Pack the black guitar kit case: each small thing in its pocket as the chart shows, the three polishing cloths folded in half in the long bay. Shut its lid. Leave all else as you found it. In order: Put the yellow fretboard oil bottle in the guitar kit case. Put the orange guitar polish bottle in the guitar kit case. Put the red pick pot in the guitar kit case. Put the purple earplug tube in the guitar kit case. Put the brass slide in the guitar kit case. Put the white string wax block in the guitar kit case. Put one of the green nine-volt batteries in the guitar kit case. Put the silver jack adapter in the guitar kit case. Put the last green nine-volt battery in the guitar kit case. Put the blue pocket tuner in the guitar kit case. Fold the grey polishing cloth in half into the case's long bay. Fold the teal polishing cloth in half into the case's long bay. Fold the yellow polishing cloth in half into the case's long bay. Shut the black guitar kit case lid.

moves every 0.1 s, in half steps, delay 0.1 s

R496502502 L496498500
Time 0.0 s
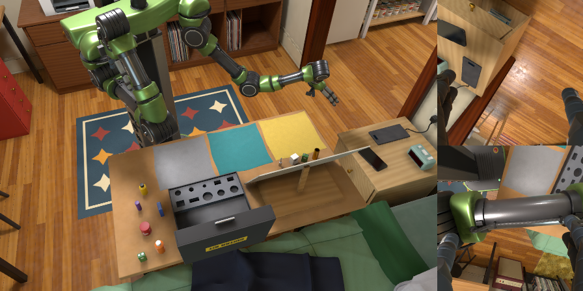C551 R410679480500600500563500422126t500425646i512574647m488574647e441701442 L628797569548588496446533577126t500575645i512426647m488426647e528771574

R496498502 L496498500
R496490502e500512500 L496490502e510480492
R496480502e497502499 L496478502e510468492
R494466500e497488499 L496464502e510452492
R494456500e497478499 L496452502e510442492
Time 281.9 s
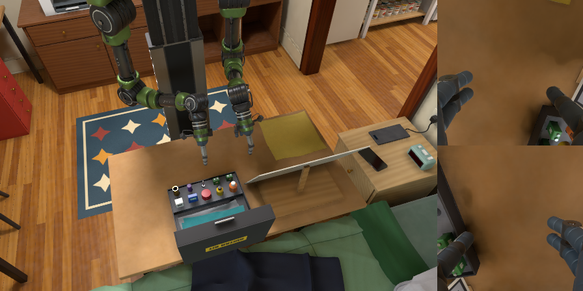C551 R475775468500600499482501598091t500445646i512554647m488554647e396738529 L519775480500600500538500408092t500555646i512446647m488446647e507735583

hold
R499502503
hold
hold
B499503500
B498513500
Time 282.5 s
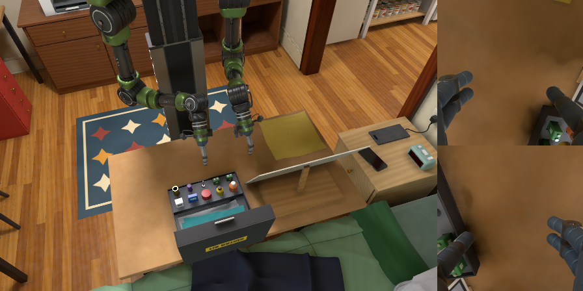C551 R474776468500600500482501598091t500445646i512554647m488554647e396738529 L519776479500600500538500408092t500555646i512446647m488446647e507735583

B495527500
L505502507498500501500 B492540500
B490551500
L508502508 B489558500
B489560500
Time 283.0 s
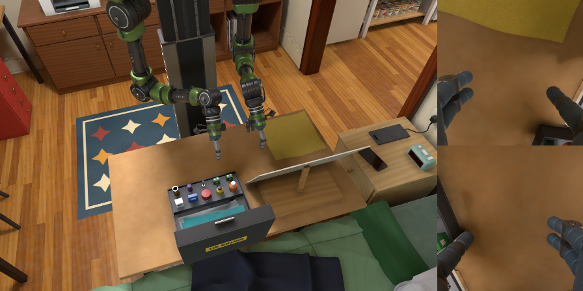C551 R494776478500600499482501598091t500445646i512554647m488554647e416738539 L539775490500600500538500408092t500555646i512446647m488446647e527735594

B489557501
B490552501
B492543500
R494502500500500500500 B494532500
B497518500
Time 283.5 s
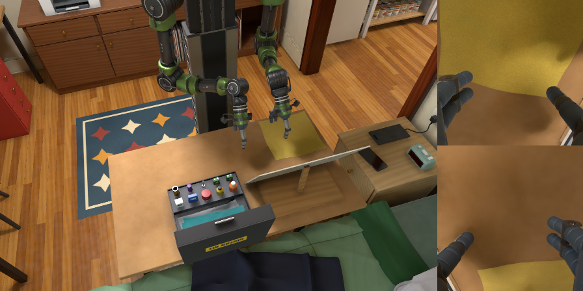C551 R518776490500600499482501598091t500445646i512554647m488554647e439738551 L563776502499600500539500408092t500555646i512446647m488446647e550735606

hold
B500500500
B500500500
B499502500
B499504500
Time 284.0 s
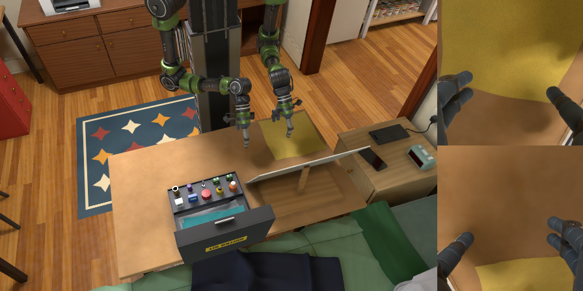C551 R518776490500600500482500598091t500445646i512554647m488554647e441738552 L563775502500600500539500408092t500555646i512446647m488446647e552735607

B499506500
B499507500
B499507500
B499507500
B499507500
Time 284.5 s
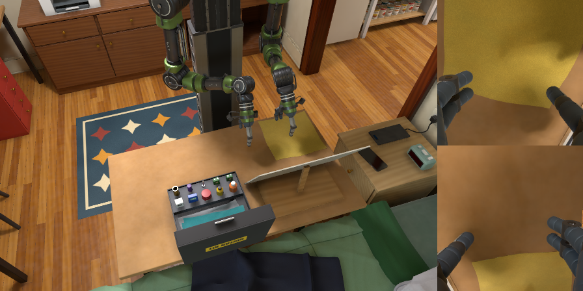C551 R522776492500600499482501598091t500445646i512554647m488554647e444738553 L567775504500600500539500408092t500555646i512446647m488446647e555735608

B498508500
L499502503 B498509500
B498509500
B498510500
B498510500
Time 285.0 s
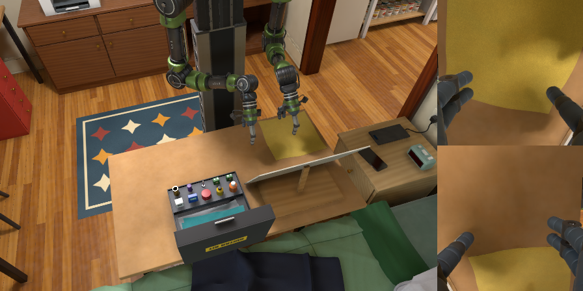C551 R526776494500600499482501598091t500445646i512554647m488554647e447738555 L570775506500600500539500408092t500555646i512446647m488446647e558735610

B498511500
B498510500
B498511500
B498511500
B498511500
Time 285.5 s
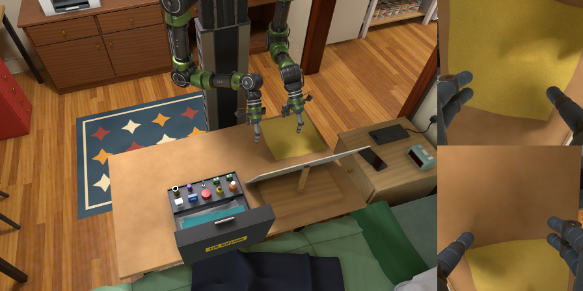C551 R531776497500600499482501598091t500445646i512554647m488554647e453738558 L576775509500600500539500408092t500555646i512446647m488446647e564735613

B498510500
B498510500
B498510500
B498510500
B498510500
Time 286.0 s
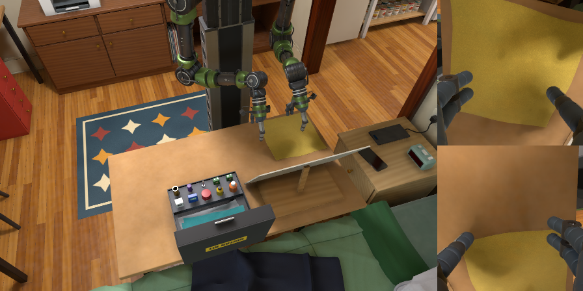C551 R536776500500600499482501598091t500445646i512554647m488554647e458738561 L581776511500600500539500408092t500555646i512446647m488446647e569735616

B498509500
B499508500
B499508500
B499507500
B499506500
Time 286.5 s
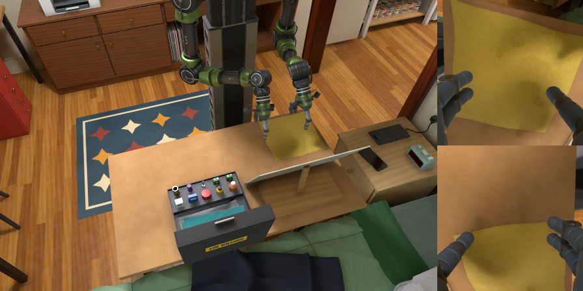C551 R540776501500600499482500598091t500445646i512554647m488554647e462738563 L585776513500600500538500408092t500555646i512446647m488446647e573735617

B499506501
B499506501
B500505501
B500504501
B501497500
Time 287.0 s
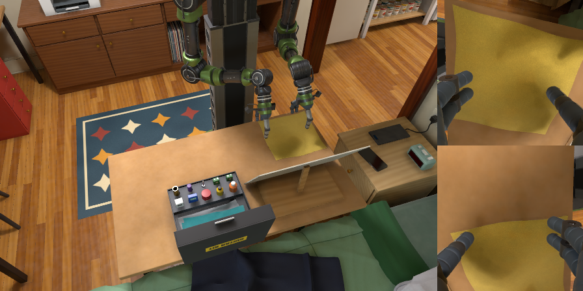C551 R541776503500600499482501598091t500445646i512554647m488554647e464738564 L586775515500600500538500408092t500555646i512446647m488446647e575735618

B502490500
B502488499
hold
R494500502
L500500506
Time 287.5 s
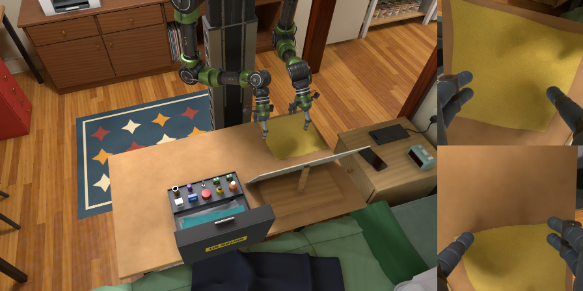C551 R538776500500600500482500598091t500445646i512554647m488554647e461738562 L583776512500600500538500408092t500555646i512446647m488446647e572735617

hold
hold
hold
hold
hold
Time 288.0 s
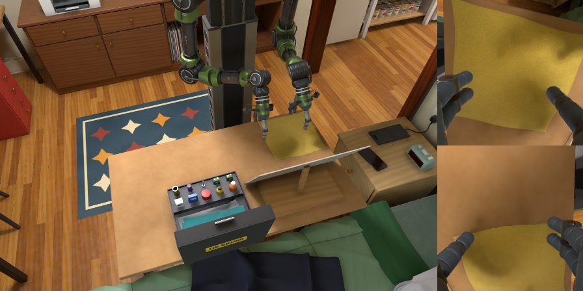C551 R539776501500600499482500598091t500445646i512554647m488554647e461738562 L583775513500600500538500408092t500555646i512446647m488446647e572735617

hold
hold
hold
hold
hold
hold
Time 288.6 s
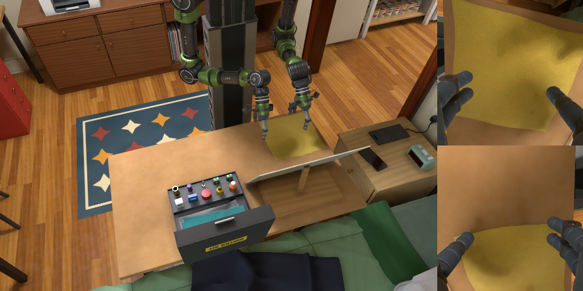C551 R539776501500600499482501598091t500445646i512554647m488554647e461738562 L583775513500600500538500408092t500555646i512446647m488446647e572735617

hold
B500499500
B501496500
B501494500
B501495500
R499504503 L499502503 B500501500
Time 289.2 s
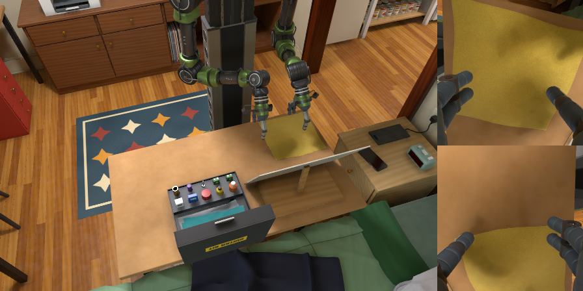C551 R537776500500600499482500598091t500445646i512554647m488554647e459738562 L582775512500600500538500408092t500555646i512446647m488446647e570735616

R516514513500498500500 L516514513501496497500
R539526525500496500500 L536528524501492497500
R552536532503494501500 L548540532503488497500
R551542533503494501500 L545542531503486497500
R545544531503494501500 L543544530505486496500
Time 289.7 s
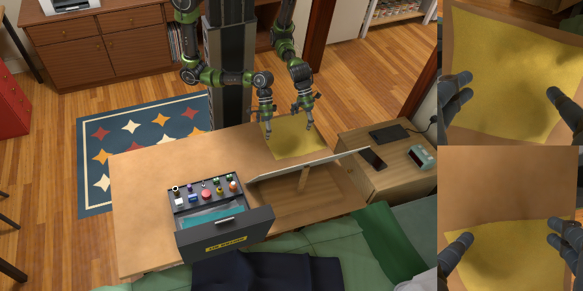C551 R545781505499600500479499598091t500445646i512554647m488554647e463739560 L589781517501600501544501410092t500555646i512446647m488446647e568734619

R543546530502494499500 L539548527504486494500
R532554524 L531556522
R521560515 L520560516
R510550509 L510550509
R502532506 L502532504
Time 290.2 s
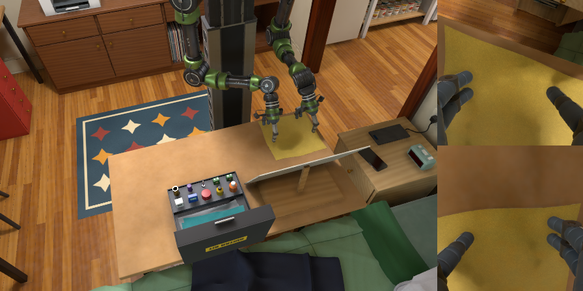C551 R552792509499600501477499597091t500445646i512554647m488554647e466739558 L596792520503600504549501413092t500555646i512446647m488446647e565733621

R499516503 L498516501
R496510502 L498508501
L499506503
R499504503
L499504503
